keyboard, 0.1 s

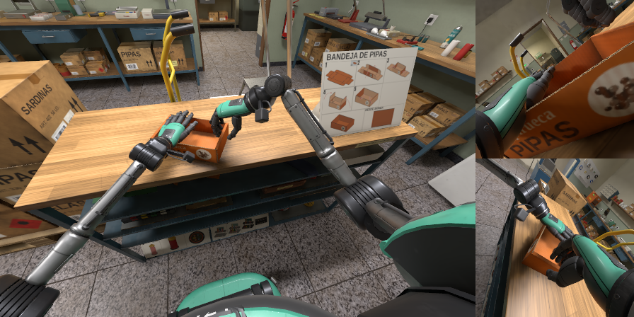R -33 353 410, -17 98 5, -96 -18 23, 22, tips 15 28 124, 21 66 126, 5 66 125, -13 67 121, -27 69 109. L -186 439 474, 7 85 53, -12 53 -84, 30, tips 56 -104 74, 27 -144 97, 4 -153 102, -18 -145 98, -40 -123 86. Base. Camera 1298, 2 75 66, 100 -3 0

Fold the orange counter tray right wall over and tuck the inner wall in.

R> d1 f4 L> x2 index 1 1 1
